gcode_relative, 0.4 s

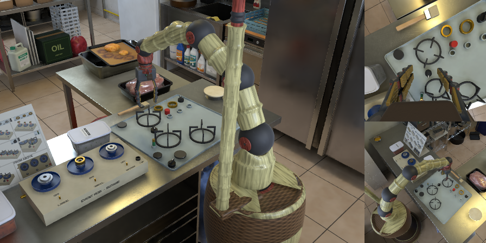R 727 81 1037, 0 1 -100, -21 -98 -1, 71. Camera -733 832 1960, 70 -46 -54, -55 -84 1

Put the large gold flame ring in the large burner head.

G91 G1 X50.5 Y-102.6 Z-16.3 A0.1 B0.4 C-5.1 S71.4
